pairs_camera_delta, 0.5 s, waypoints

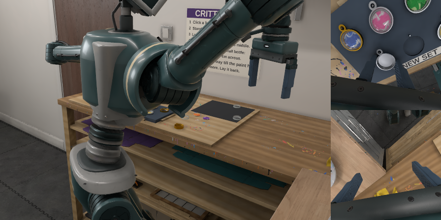R 266 -59 768, -2 94 34, -42 -31 85, 110. L -178 -28 1422, -2 94 33, 17 33 -93, 40. Base. Camera 500, 2 -94 -34

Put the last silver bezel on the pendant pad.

L: position x=+0 y=+2 z=+1 rotation rx=+0.1 ry=+0.0 rz=+0.0 grip=+15 | base forward=+0 left=+0 turn_left=+0.0
